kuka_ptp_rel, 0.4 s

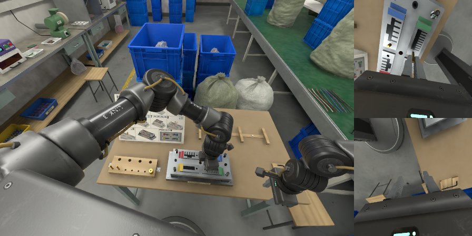R joints 88 42 -120 129 -66 -20 78, 363 -279 185, 0 0 -100, 100 9 0, 52. L joints 82 -8 -115 87 -65 -7 -65, 426 -32 145, 0 0 -100, -94 -33 0, 7. Torso joints 907. Base. Camera 125 22 800, 63 19 -75, 29 -96 0

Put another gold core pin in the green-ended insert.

L: PTP_REL {A1 -1.11, A2 -0.19, A3 -0.78, A4 -1.25, A5 0.78, A6 -0.55, A7 -0.93}
L: GRIP(0.0)
